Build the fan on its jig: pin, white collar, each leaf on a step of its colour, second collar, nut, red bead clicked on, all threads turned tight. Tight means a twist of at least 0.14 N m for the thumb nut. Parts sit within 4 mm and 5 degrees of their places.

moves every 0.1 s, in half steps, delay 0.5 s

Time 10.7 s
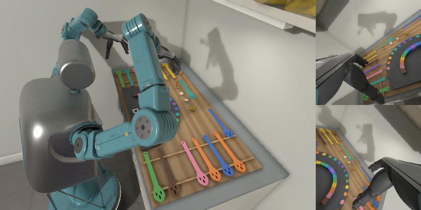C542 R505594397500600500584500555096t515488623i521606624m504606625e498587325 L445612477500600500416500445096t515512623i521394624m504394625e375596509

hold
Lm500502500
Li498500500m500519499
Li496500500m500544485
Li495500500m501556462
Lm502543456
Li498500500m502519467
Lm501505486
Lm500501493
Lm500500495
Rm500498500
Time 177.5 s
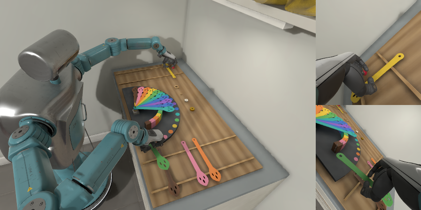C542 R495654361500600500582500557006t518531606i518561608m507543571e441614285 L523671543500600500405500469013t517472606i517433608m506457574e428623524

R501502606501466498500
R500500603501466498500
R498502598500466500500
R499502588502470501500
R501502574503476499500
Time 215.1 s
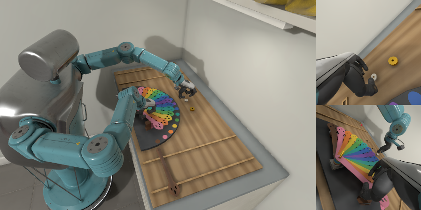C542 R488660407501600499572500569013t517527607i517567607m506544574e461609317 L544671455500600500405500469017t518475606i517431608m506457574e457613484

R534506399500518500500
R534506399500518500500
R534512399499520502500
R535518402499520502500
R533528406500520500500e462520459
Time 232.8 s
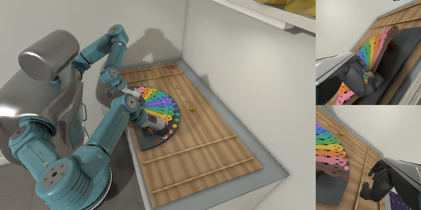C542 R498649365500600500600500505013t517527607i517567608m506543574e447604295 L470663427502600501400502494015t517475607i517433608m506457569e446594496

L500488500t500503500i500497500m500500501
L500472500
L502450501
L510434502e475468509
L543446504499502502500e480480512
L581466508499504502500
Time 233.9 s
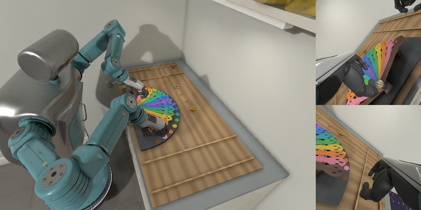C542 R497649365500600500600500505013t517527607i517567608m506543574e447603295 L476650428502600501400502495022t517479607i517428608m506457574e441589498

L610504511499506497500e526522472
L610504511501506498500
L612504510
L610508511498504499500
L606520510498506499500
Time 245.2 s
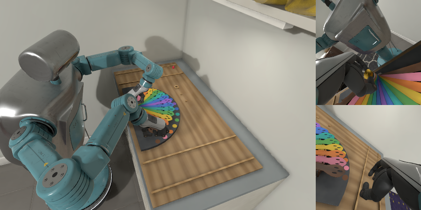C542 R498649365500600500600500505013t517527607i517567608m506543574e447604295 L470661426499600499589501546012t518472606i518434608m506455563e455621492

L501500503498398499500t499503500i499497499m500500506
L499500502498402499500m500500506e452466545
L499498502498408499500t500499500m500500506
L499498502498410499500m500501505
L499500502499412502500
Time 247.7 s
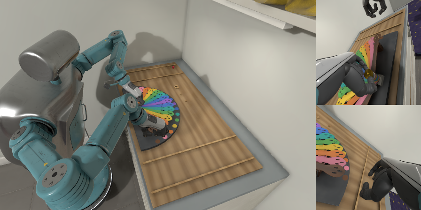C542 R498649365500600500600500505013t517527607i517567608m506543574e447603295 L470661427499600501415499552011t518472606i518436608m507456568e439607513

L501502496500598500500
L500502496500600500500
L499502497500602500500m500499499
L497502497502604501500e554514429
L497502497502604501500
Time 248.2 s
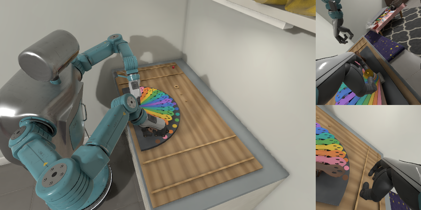C542 R498649365500600500600500505013t517527607i517567608m506543574e447603295 L471661427500600500482500598011t518472606i518436608m507456565e438616516

L496502499503604499500e546494417
L498502499503578499500t500498499i500503499
L500500500503540499500t500501500i500499500
L499502502502484501500e495494513
L501502503502432501500t499502500i500499500
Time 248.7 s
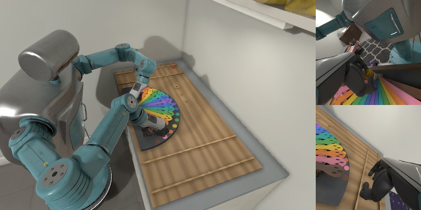C542 R498649365500600499600500505013t517527607i517567608m506543574e447603295 L470661426500600499567501574012t518471606i518436608m507455563e451623500

L501500503502402501500t499503500i500498500
L501500503500396500500t500505501i500496500e446488582
L501500503500396500500t499506501i499495500m500501505
L501498503500394500500t499503500m500501506
L501500503498398499500i499498500m500500506
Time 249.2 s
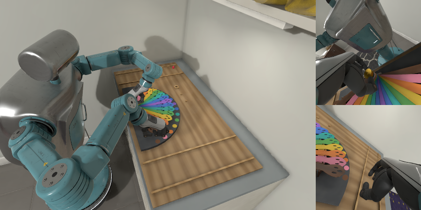C542 R498650365500600500600500505013t517527607i517567608m506543574e447604295 L470662426500600500576500565014t518473606i518434608m507455563e453621497

L499500502498404499500m500500506e459458533
L497498501500410500500t500499500m500500505
L497498501500412500500m500501504
L499500502498410499500e506490491
L499500502498406499500
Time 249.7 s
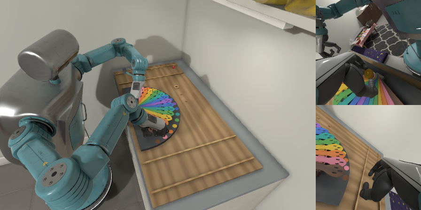C542 R498649365500600500600500505013t517527607i517567608m506543574e447603295 L471662427500600501500499600022t517478607i517429608m507456568e442618512

L502498501498402499500m500500501
L500496500500398500500
L498500499500394500500t500498500i500503500
L498500499500394500500t501495500i501505500
L498500499500398500500i501505500e544466399
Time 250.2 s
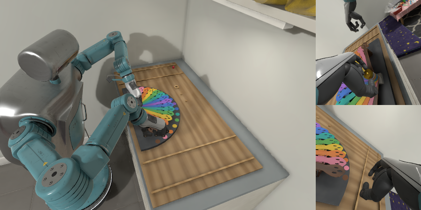C542 R498650365500600500600500505013t517527607i517567608m506543574e447603295 L470662427500600500426500567021t517478607i517428608m507457574e436610516

L498500499503432499500i501505500
L500500500503472499500t500499500i500505500
Lt500503499i500501499
Lt500500499i500502499m500500499
L498500499500506500500t500497498i501503498m500500497e497496503
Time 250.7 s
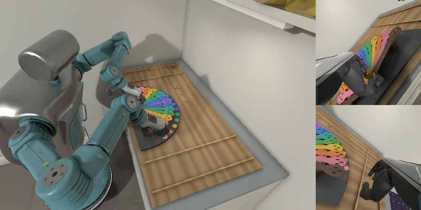C542 R498649365500600499600500505013t517527607i517567608m506543574e447603295 L470661427500600499404499472015t517474607i517433608m507457574e451602493

L500500500499538502500t500495499i501505498e483502536
L502500501499578502500t500495499i501506498m500500497
L502500501500600500500t500495499m500500497e453526596
L503500499500604500500i501506498m500500497
L503500499500602500500m500500497
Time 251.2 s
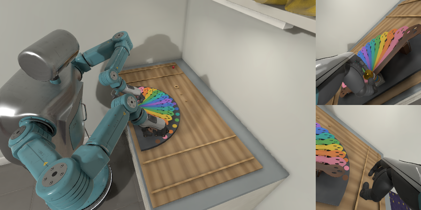C542 R498649365500600500600500505013t517527607i517567608m506543574e447603295 L470661427500600500408500461013t517474606i518435607m507457573e452600489

L502500501497600501500m500500497e450530566
L503500499497598501500
L503502499498594499500m500500497
L503502497498592499500
L503500497499590502500e517544494
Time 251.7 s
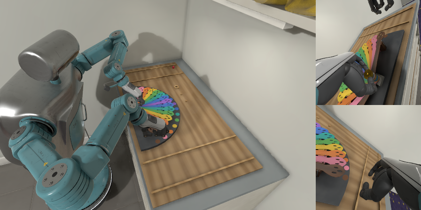C542 R498649365500600500600500505013t517527607i517567608m506543574e447604295 L470661427500600501409499542011t517472606i518436608m507457569e441607511

L501500496499592502500m500499498
L499502497500598500500
L499502497500604500500
L499502497500606500500
L499500497500604500500
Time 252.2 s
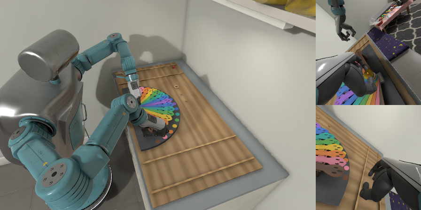C542 R498649365500600500600500505013t517527607i517567608m506543574e447603295 L471661427500600501472500596011t518472607i518436608m507457565e437615516

L497500497502604501500e550502419
L497500497502594501500t500497499i501504499e542486422
L499500497502560501500t500499500i500501500
L500500500502514501500t500501500i500499500
L501502503503456499500t500502500
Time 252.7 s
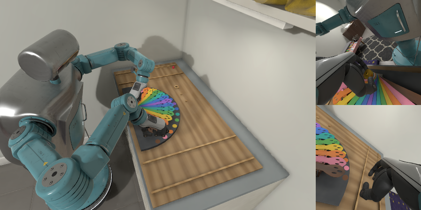C542 R498649365500600499600500505013t517527607i517567608m506543574e447603295 L471661426501600499560500580012t518472607i518436608m507456563e450623502

L501502503503414499500t499503500i500499499e463494571
L501500503500396500500t499503500i499498499
L501498503498394499500t499505500i499494500m500501503e445484579
L501500503498394499500t499503500i499495500m500500506
L501500503498394499500m500500506
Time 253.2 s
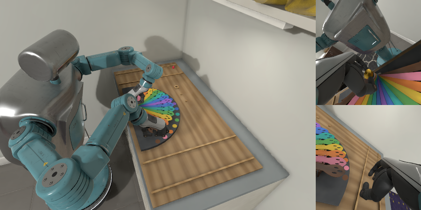C542 R498649365500600500600500505013t517527607i517567608m506543574e447603295 L470661426500600500586500551013t518473607i518434608m507456563e455622492

L501500503498400499500m500500506e454460540
L499498502499406502500m500500505
L497498501499410502500m500500504
L497500501498410499500e497480497
L499500502498408499500e516496481
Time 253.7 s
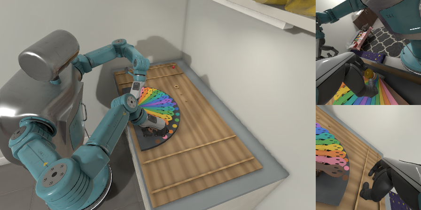C542 R498649365500600500600500505013t517527607i517567608m506543574e447604295 L471662427500600501509499600021t517478607i517429608m507456567e443619511

L500498500498404499500
L500500500500398500500t501495500i501505500
L500498500500394500500e555462416
L500498500501414498500i501505500
L499500502501454498500i500505500
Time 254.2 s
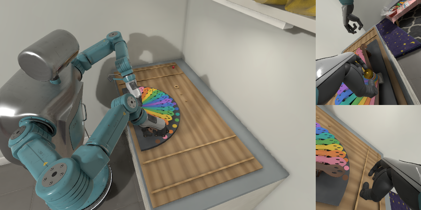C542 R498649365500600500600500505013t517527607i517567608m506543574e447603295 L470662427500600500425500566021t517478607i517428608m507456574e437610515

Lt500498499i500505500
Lt500503499i500501500
L501500498t499500499i500501499
Lt500497498i501503498m500500497
L500500500499518502500t500495499i501505498
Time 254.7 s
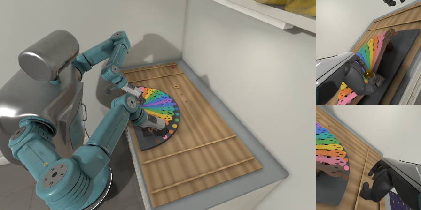C542 R498649365500600500600500505013t517527607i517567608m506543574e447604295 L470661427501600500400501497014t517473607i518434608m507456574e448604500

L500502500499558502500m500500497
L502502501500592500500t501495499i501506498m500500497e450530577
L502502501500604500500i501506498m500500497
L501500498500602500500m500500497
L501500496498598499500t499496498m500500497
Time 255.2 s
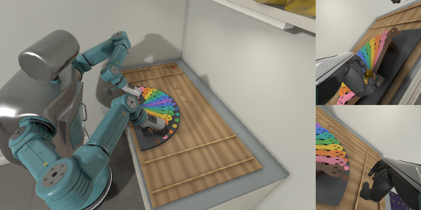C542 R498649365500600500600500505013t517527607i517567608m506543574e447604295 L470661427500600500400500501012t517473606i518436607m507456571e447604501

L503502499498594499500
L503502499500592500500m500500497
L501502498500592500500e523542485
L500500496500596500500
L499502497500602500500m500499498
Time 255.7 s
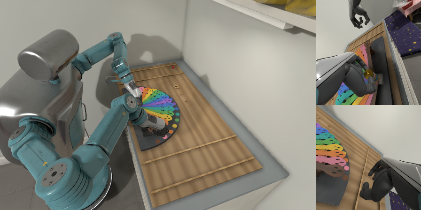C542 R498649365500600500600500505013t517527607i517567608m506543574e447603295 L470661427500600500437500577011t518472606i518436607m507456567e436612516

L499502497500606500500
L499502497500606500500
L499500497501606498500e554504418
L496500499503604499500t499497499i501506498e546488417
L498500499503574499500t499499499i500503499
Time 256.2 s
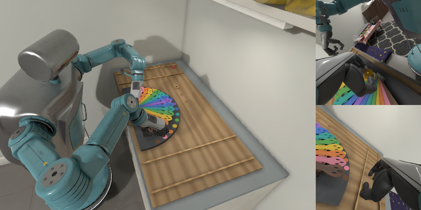C542 R498649365500600499600500505013t517527607i517567608m506543574e447603295 L471661427500600500508500600011t518471606i518436608m507456564e441620514

L498500499503534499500t500501500i500499500
L501502503503476499500e493494519
L501502503503424499500t500502500i500498500
L503500503501398498500t500503500i500498500e452492584
L501500503500390500500t499506501i499495499m500500501
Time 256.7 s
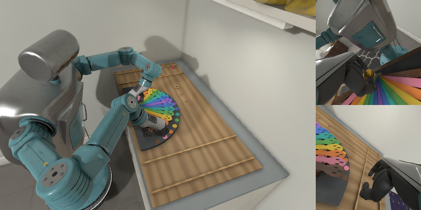C542 R498649365500600500600500505013t517527607i517567608m506543574e447603295 L470661426499600499587501549012t518472606i518436608m507455563e455623493

L501500503500388500500t499506501i499495499m500501505
L501500503498390499500t499503500m500502507e445472562
L499498502498396499500t500500499i500499500m500502508
L497498503498404499500m500500506
L499500502498408499500t500499500m500499504
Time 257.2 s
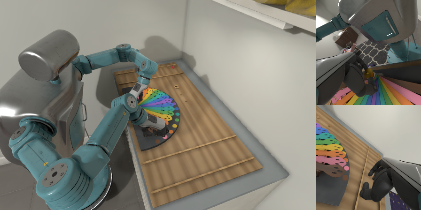C542 R498649365500600500600500505013t517527607i517567608m506543574e447603295 L471662426500600501542499591017t518475606i517432608m507455563e447621506

L499500502499408502500
L499500502499406502500
L499500502500402500500m500500501
L500500500499396497500
L500498500499392497500
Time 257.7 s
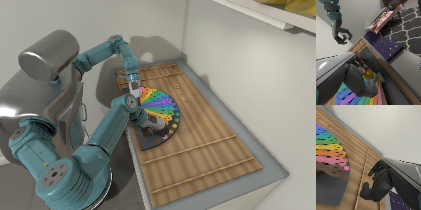C542 R498649365500600500600500505013t517527607i517567608m506543574e447604295 L471662427501600501452500588021t517478606i517429607m507456573e436614517

L498498499500390500500t500498500i500502501e558464398
L498500499500388500500t500495500i500505501e553464390
L498500499502394501500e533444390
L498500499502430501500i501505500e514450426
L498498499501470498500i501506500
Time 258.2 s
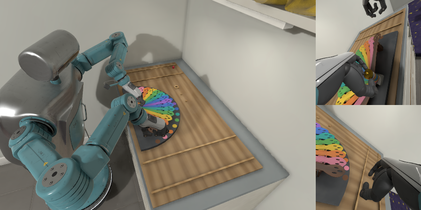C542 R498649365500600499600500505013t517527607i517567608m506543574e447603295 L470662427500600500403500526021t517478607i517429607m507456574e442608510

hold
Lt500501499i500502499
L500500500501506503500t500498498i500502497m500500498
L502502501501540503500t501495498i501504497m500500497
L502502501499582502500
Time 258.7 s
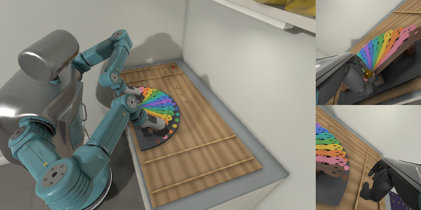C542 R498649365500600500600500505013t517527607i517567608m506543574e447603295 L470662427500600500415500448014t517473607i517434608m507456574e452597485

L502500501498604499500t501495498i501506498m500500497e456522605
L502500501498608499500m500500497
L501500498500608500500m500500497
L503500499500606500500t499496499m500500497e448534576
L503500499498600499500e454518555
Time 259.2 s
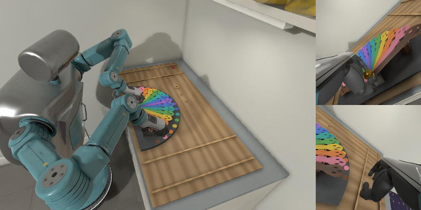C542 R498649365500600500600500505013t517527607i517567608m506543574e447603295 L470662427499600500404499474012t518472606i518436607m507456572e449598492

L503500499498592499500m500500497
L503500499500588500500
L503500499500588500500t499496498m500500497e510542502
L501500496500588500500e524564494
L501502496500596500500e540572475
